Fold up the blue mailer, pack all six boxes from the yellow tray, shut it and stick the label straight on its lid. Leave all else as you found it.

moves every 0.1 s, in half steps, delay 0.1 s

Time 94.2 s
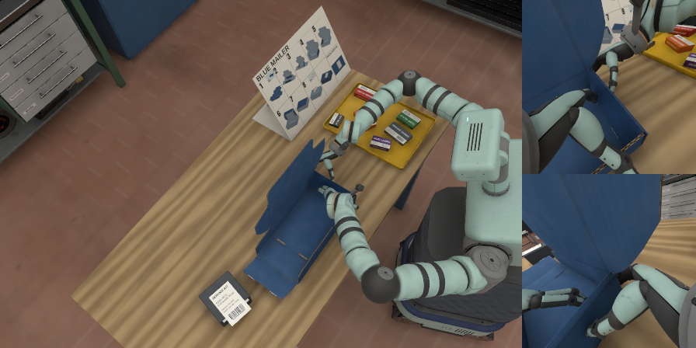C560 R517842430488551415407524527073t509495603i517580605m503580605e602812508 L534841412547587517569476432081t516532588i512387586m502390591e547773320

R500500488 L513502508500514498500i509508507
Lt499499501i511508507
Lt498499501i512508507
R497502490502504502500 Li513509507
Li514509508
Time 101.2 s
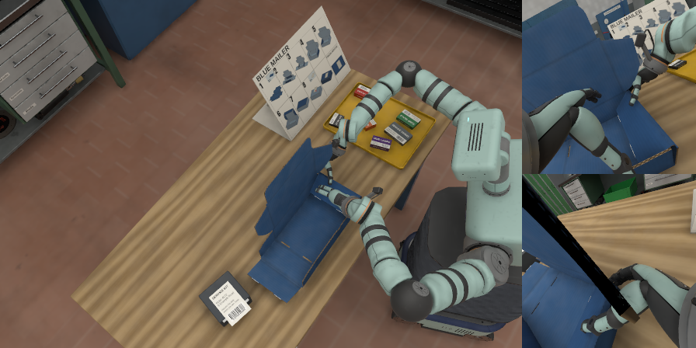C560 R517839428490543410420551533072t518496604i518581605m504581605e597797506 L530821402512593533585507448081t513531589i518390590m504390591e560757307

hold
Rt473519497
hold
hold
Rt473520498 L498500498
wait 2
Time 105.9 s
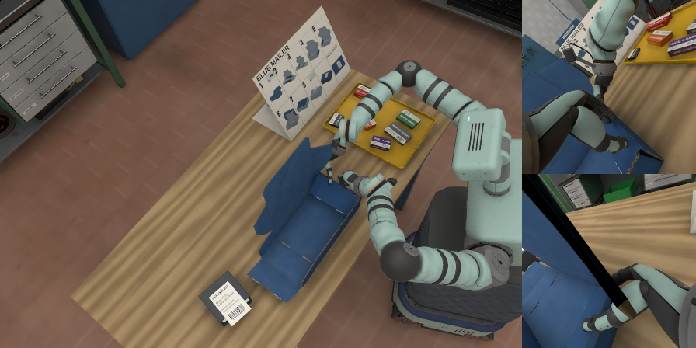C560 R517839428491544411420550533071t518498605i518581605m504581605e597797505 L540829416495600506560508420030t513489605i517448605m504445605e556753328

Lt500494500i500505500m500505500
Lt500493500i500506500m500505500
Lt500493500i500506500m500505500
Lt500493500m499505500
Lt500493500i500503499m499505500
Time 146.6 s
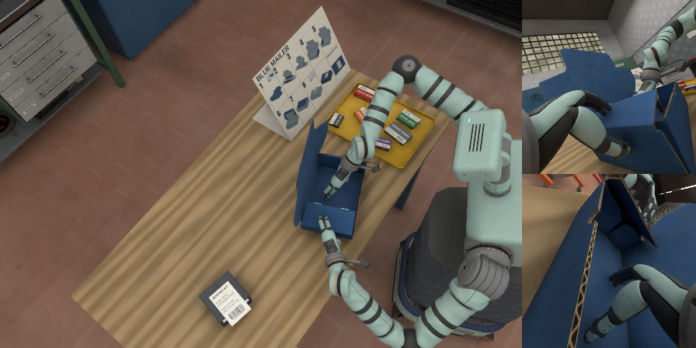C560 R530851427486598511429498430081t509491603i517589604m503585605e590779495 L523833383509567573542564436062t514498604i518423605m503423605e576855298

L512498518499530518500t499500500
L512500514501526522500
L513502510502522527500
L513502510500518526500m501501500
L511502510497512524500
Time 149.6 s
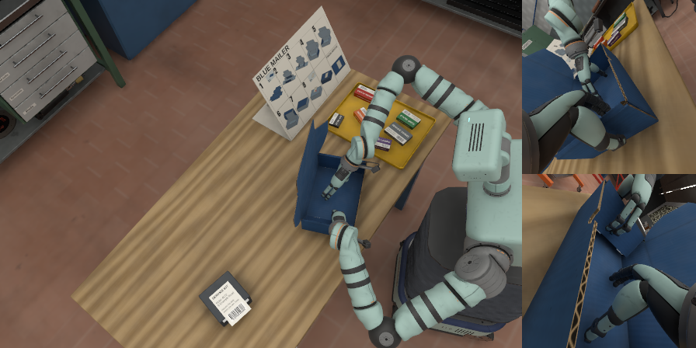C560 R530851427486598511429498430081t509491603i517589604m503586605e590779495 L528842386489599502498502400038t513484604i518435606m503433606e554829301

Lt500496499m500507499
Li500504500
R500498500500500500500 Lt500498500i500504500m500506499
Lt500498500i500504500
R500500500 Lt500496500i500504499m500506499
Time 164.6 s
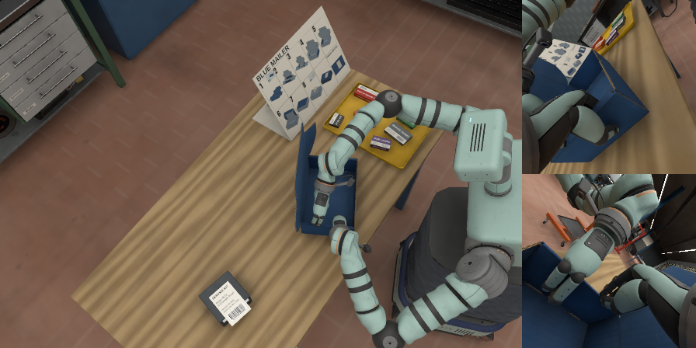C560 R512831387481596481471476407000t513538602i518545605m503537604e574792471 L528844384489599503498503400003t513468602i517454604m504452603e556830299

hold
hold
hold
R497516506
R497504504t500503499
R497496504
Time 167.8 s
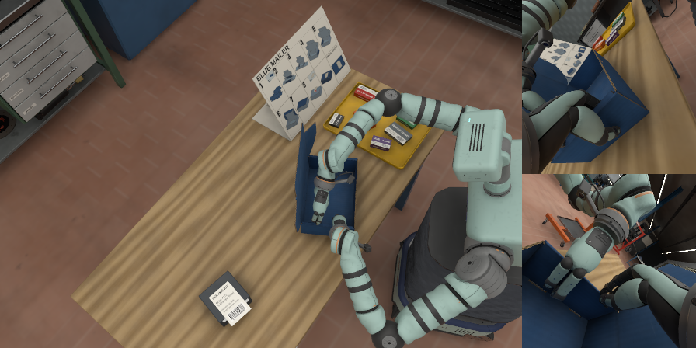C560 R512831390481596480471475408000t514539604i518550607m504538605e574793473 L528844384489599503498502400006t512470603i517452604m503451605e556830299

Li500501500m500502500
R499528504 Lt501496499
R500524502
R498522500 Lt501497499
R500518500
R500516502
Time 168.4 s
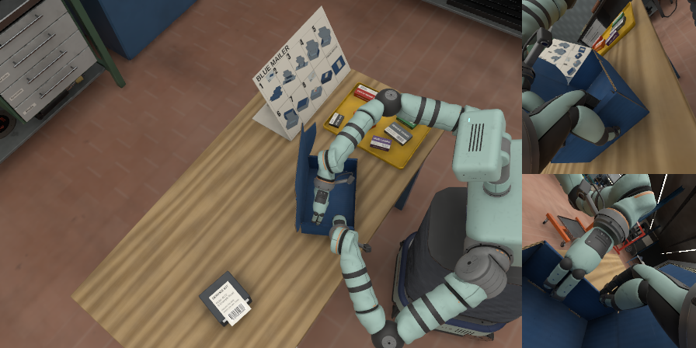C560 R512831389481596481471476407000t514539604i518549607m504538605e574792473 L528844384489599503498502400006t512470603i517452604m503451605e556830299

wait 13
Lt500496500
hold
L500502500
hold
Lt500496499i500502500m500504499
hold
hold
hold
Lt500498499i500501499m500501499
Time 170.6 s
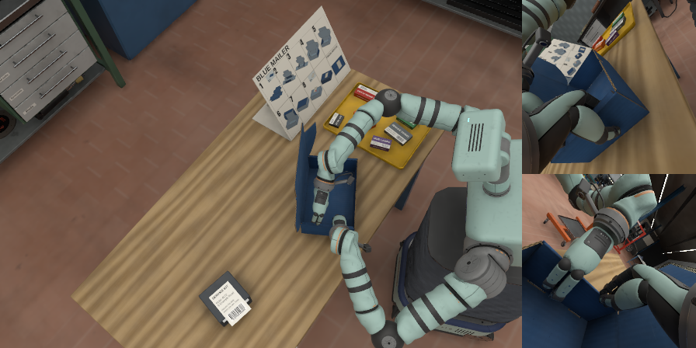C560 R512831389482597481471477407000t514539604i518548606m504538605e574792473 L528844384489599503498502400006t512470604i517452605m503451605e556830298

Lt500501500i500499500m500499500
hold
L500500500t500502500i500498500m500498500
Lt500502500i500497500m500498500
Lt500503500i500497500m500497500
Lt500502500i500497500
Li500499500m500498500
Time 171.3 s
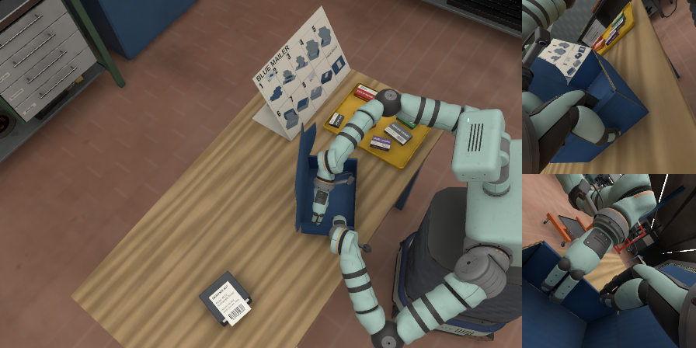C560 R512831389482597481471477407000t514539604i518548606m504538605e574792473 L528845384489599502498502400013t512473604i517448605m503447605e556830298

hold
R500514502 L500498502
hold
R502512502 L500498500m500501499
R501512504
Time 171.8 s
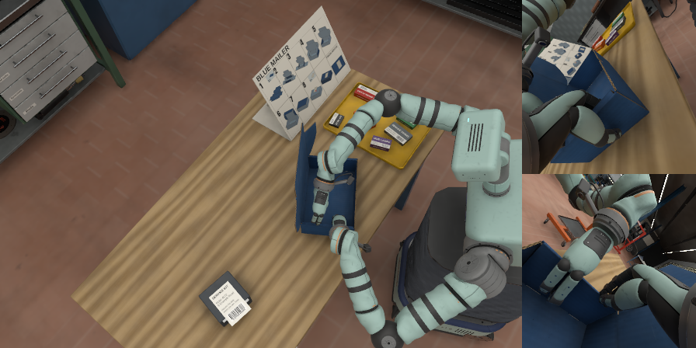C560 R512831389482597482471477407000t514539604i518547606m504538605e574792472 L528844384489599502498502400015t512474604i518447605m503445605e556830299

hold
Li500501500m500502500
hold
Li500502500
hold
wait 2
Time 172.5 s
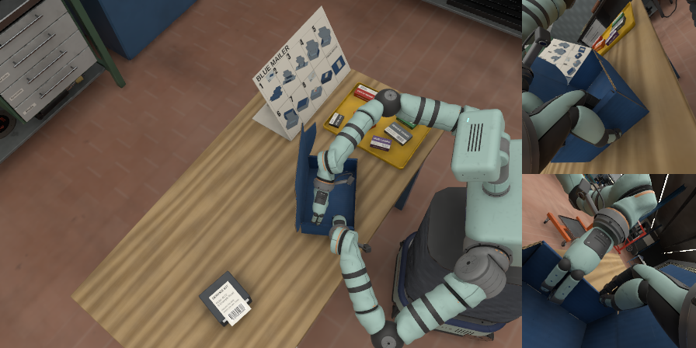C560 R512831389482597482471477407000t514539604i518548606m504538605e574792472 L528844384489599502498502400015t512474604i518447605m503446605e556830298

hold
Li499501499
Lm500502499
hold
hold
hold
Lm500501500
Li501500500
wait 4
Lt501500501i500499501m501501500
Lt501497501i500503501
L500500502
R502510502 L500502502t500495500i500506500m500501500
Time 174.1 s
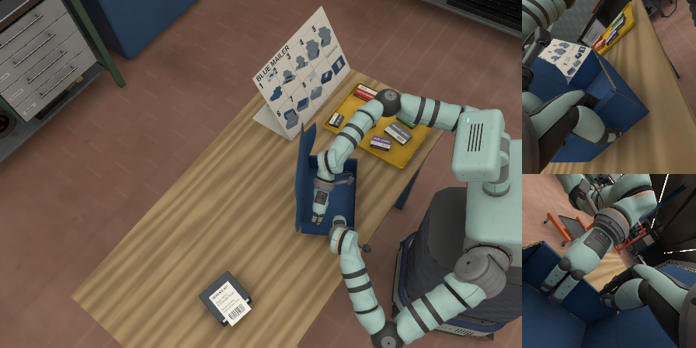C560 R512831389482597482471477407000t514539604i518548606m504538605e574792472 L528844384489599502498502400013t512473605i518448606m503446606e556830298

R502498502 Lt500494500i500501500
R500488502502502498500e499486494 L502500500t500496500
R500484500502512498500 Lt501489496i499509497m500504498
R504488501503524494500t499501500m500502500 Lt503480491i499517493m500508497
R504492501501540490500t499500499 Lt504473486i499521490m501510496
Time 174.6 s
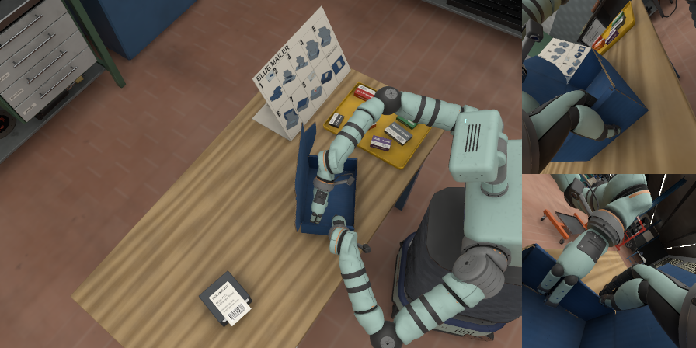C560 R511829389482597484465479409000t514538604i518546606m504538605e574788472 L528845384490599502498502400006t512468604i517451606m503448605e556830298

R502496498502554486500
R502496498504562484500t499501499 Lt504474486i499520490
R502496500504564484500
R500496502504558486500e515434436
R500496502504548488500
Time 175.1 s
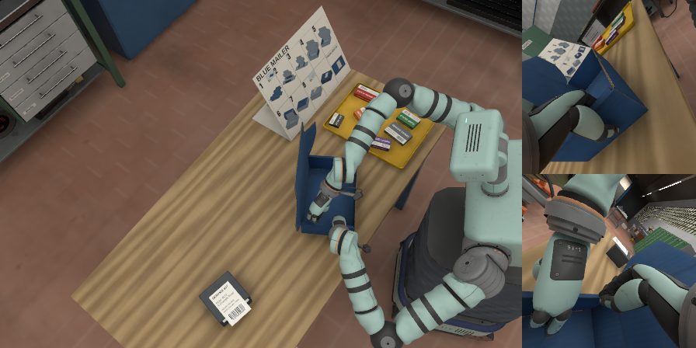C560 R511829389490599494424488436000t514537603i518545606m504539605e578767463 L528845384490599502498502400004t512467604i517452605m504450605e556830298

R502496500501528494500
hold
hold
hold
hold
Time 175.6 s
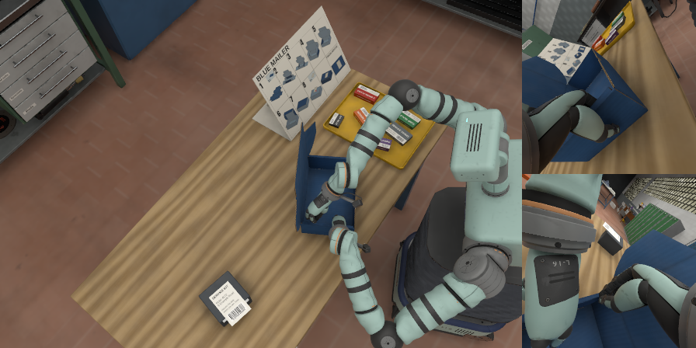C560 R511828389494600496411493454000t514537604i518545606m504539605e580761455 L528845384490599502498502400004t512467604i517452605m504450605e556830298

hold
R504496501
R504496501
hold
L504496501
Rt499501499
Ri499497499
R504502503
R502508502
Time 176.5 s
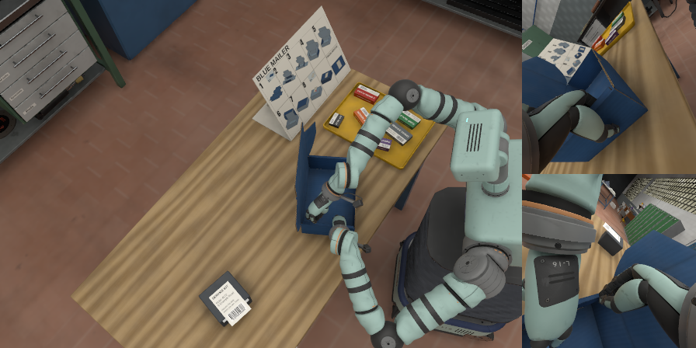C560 R511828389494600496411493454000t514537603i518545606m504539605e580760455 L528845384490599503498502400004t512467604i517452605m504450605e556830298

R502510502
R504510503
R504512503i500497499
R504516503
R504520503
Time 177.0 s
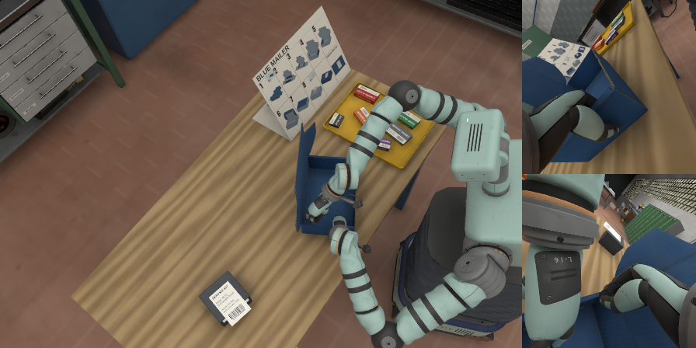C560 R511830389493600496411492454000t513537603i518545605m504539605e579761455 L528845384490599502498502400004t512467604i517452605m504450605e556830298

R504524503
R504528503t499501499
R504530503
Ri500499500
hold
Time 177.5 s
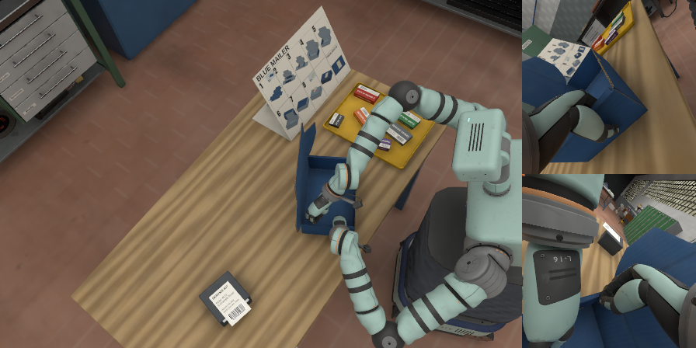C560 R511830389492600495411491454000t513536603i518544605m504539605e579762455 L528845384489599502498502400004t512467604i517452605m504450605e556830298

Rt499501500
Ri501500500
Lt505475487m499509496
hold
Rt499501499
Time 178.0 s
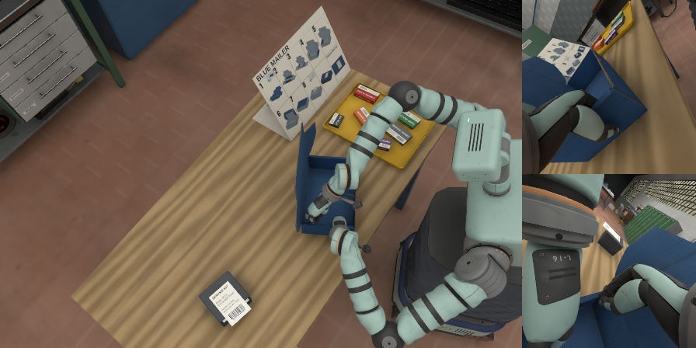C560 R511830389492600495411491454000t513535603i518543605m504539605e579762455 L528845384490599502498502400004t512467604i517452605m504449605e556830298

L500496502
L500498502
L500500500
hold
R506520501 L500500502
R508504501
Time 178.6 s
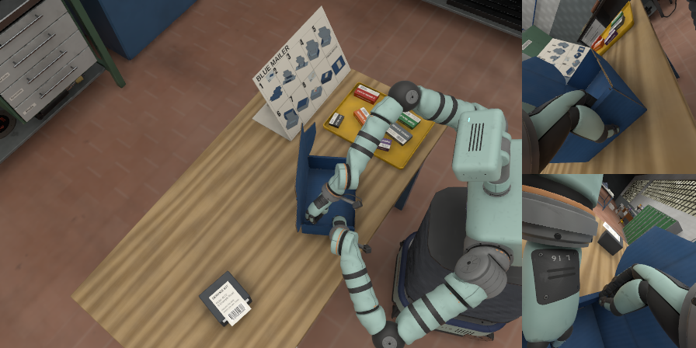C560 R511830389492600495411491455000t513535603i518543605m504539605e579762455 L528846384489599502497502400004t512467604i517452605m502450605e556831298

R508488503 L502496500
R508470503502500498500
R508464503 L504494501
R506478503
hold
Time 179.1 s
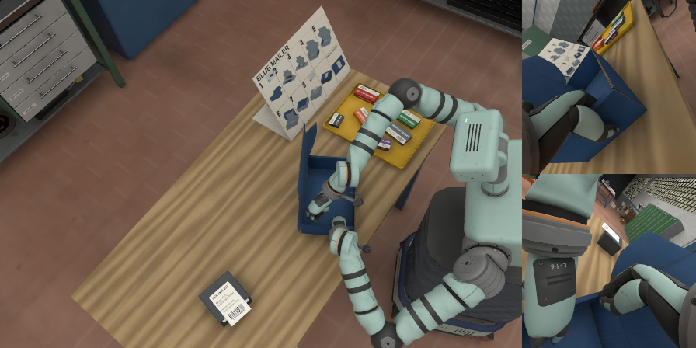C560 R511826390494600497411493454000t513536603i519544605m504540605e581760456 L528845384490599502498502400004t512467604i517452605m502450605e556830298

Rt498501500i499498499
hold
hold
hold
R504498503
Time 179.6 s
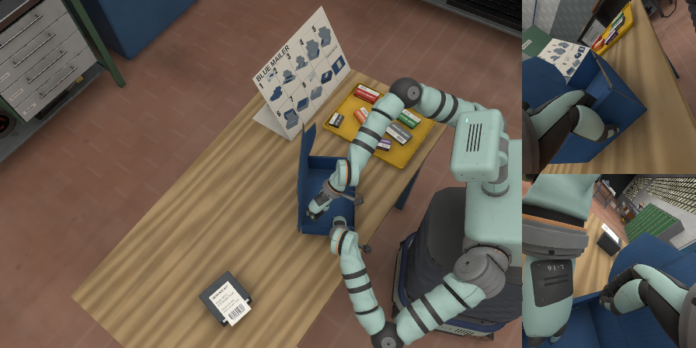C560 R511825390494600497411493454000t513536603i518544605m504540605e581760456 L528845383490599502498502400004t512467604i517452605m502450605e556830298

R502498502
R502498502
hold
Ri500497500
hold
Ri500497499e487532520
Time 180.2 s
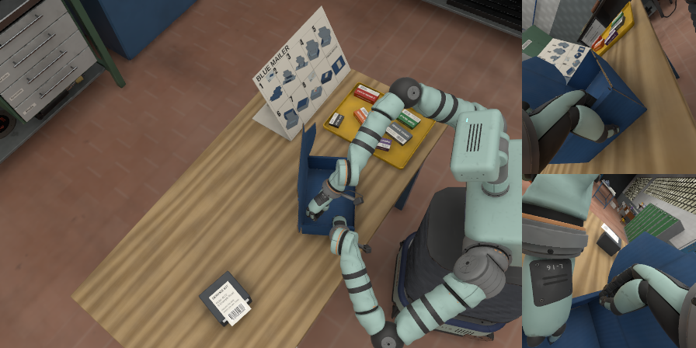C560 R511825390494600497411493454000t513536603i518544605m504540605e581760456 L528845383490599502498502400004t512467604i517452605m502450605e556830298

R504498501e474562537
Ri499498499e473578536
Re473584531
Re475592523 L502498500
Ri500497499e480590515
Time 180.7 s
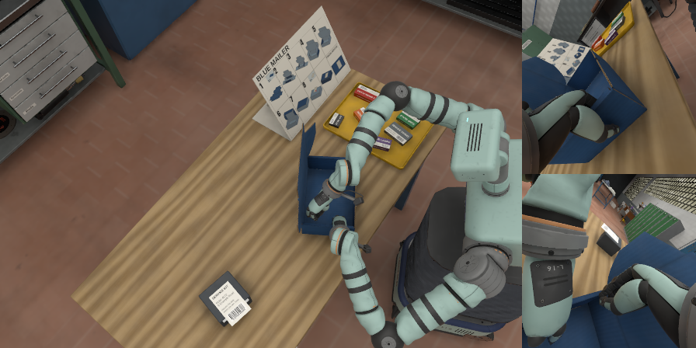C560 R512825390494600497411493454000t513536603i518544606m504540605e576774464 L528845384490599502498502400004t512467604i517452605m502450605e556830298

Re483592506 Lt504475488
Re486594496
Re490596486
Re493592477
R502500500e499564480
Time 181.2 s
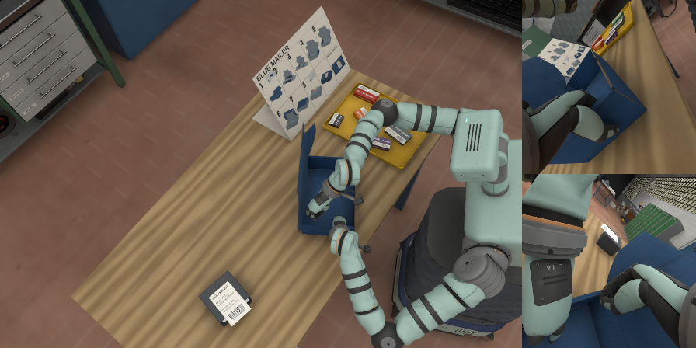C560 R512825390494600497411493454000t513536603i518544605m504540605e571798465 L528845383490599502498502400004t512467604i517452605m502450605e556830298

Re500526488
R504498501
hold
Rt499502500
R509496509t499500500i499499499m500502500
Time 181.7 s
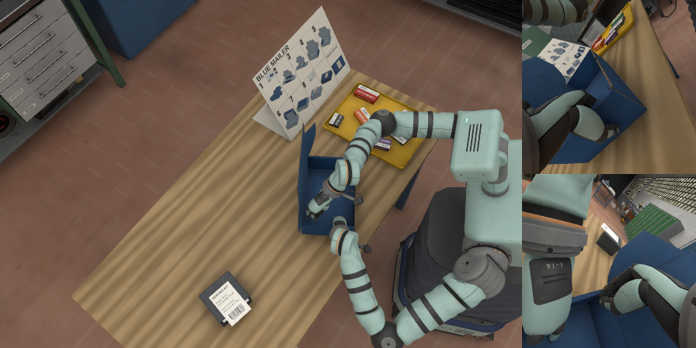C560 R511826390494600497411493454000t513536603i518544605m504540605e571806463 L528845383490599502498502400004t512467604i516452605m502450605e556830298

R527490536500498498500t498489502i500509501m499513502
R546486561500496498500t498472502i501526501m499525502
R558484577502494498500t499465501i500528501m500532501
R563484584503494496500t500473499i500526499
R565486582501494494500m500516498
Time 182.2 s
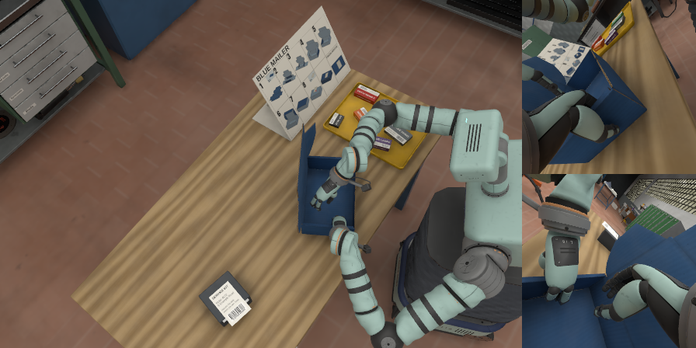C560 R520824402494600497412493452037t511514606i518565607m503562607e575807476 L528845383490599502498502400004t511467604i516452605m502450605e556830298

R565490578501494494500t501494499
R566494576503494496500t501498500 L502496502500502500500
R568498574503494496500m500502500 L500496502
R570502575503492496500t501501500e565508568 L500498500500502500500
R572502575501492496500e573510567 L500498500500504500500
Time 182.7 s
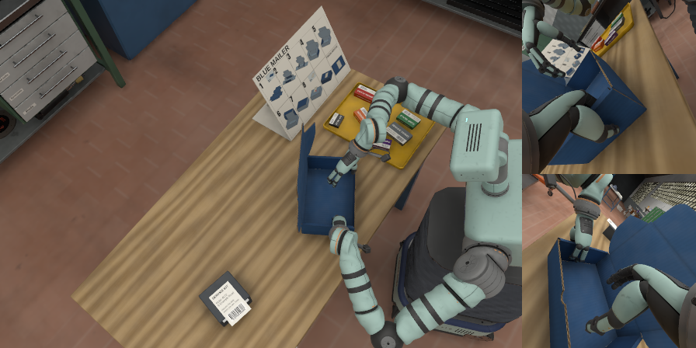C560 R537822423496600498415496448067t512499604i518579606m503578605e589806498 L528845384490599503497502400004t512467604i516452605m502450605e556830298

R574502575501494496500e582504564
R576504576503494496500 L500496502498504502500
R576506576503494496500
R576506576501494496500 L500496500500504500500
R574506573501494496500e620484540 L498496500
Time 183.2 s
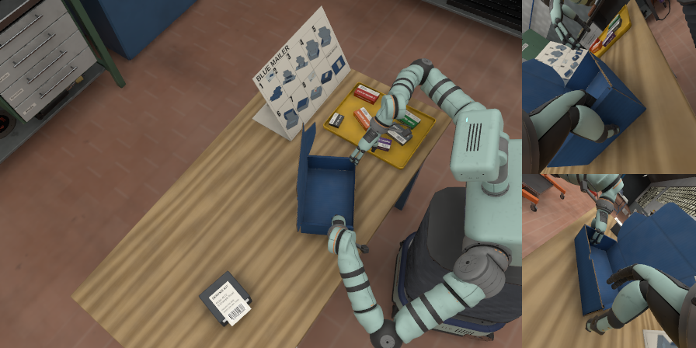C560 R557824444497600499418497442066t513500604i518579606m503579605e615806517 L528845384489599502493501400004t512467604i516452605m502450605e556830299

R573506571501494496500e625476528 L498496500500504500500
R571506569500494498500e627478516 L498498500500506500500
R567508564502494498500e608506506 L498498502500508500500
R564508562503494496500e581542498 L498496502500508500500
R562506559e566562491 L496496501500506500500
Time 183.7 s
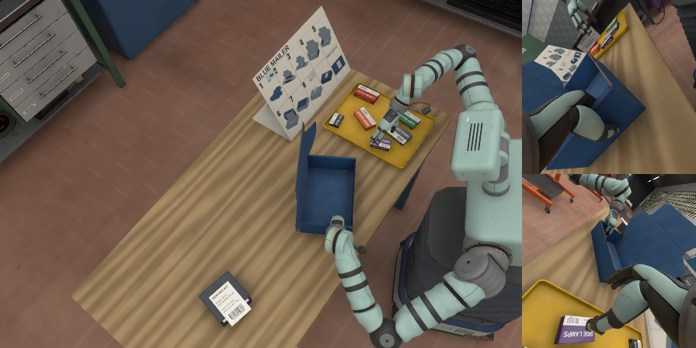C560 R576826464498600499422498438066t513500604i518579606m503579605e649803524 L527845384490599503488502401004t512467604i516452605m502450605e555830300

R559504555503496496500 L498498502500506500500
R553504550 L500496500
R546502543502496498500
R538500534502496498500
R521500519
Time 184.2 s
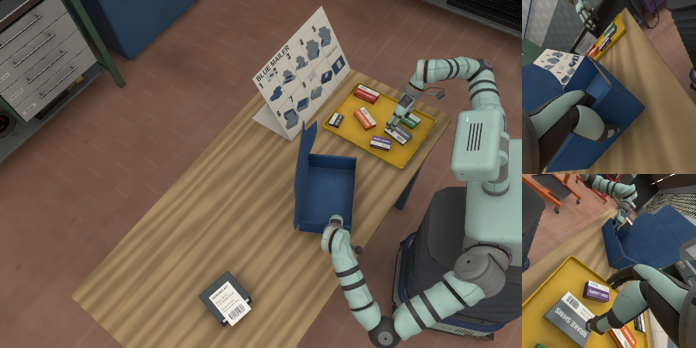C560 R591828479499600499424499435066t513500604i518579606m503579605e666819520 L526845385490599503484502401004t512467604i516452605m502451605e554830301

Lt502475488i500521490
hold
hold
hold
hold
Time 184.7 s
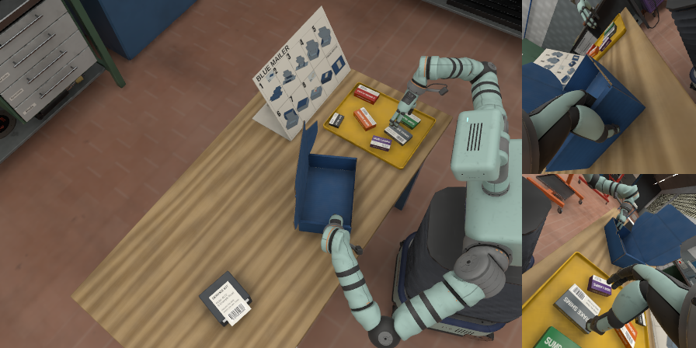C560 R593829481500600500424500435066t513500604i518579606m503579605e669821519 L526845385490599503484502401004t512467604i517452605m502451605e554830301

R501496496
R501494494
hold
hold
R503514496 L501496492500504500500
R503530496 L502496486
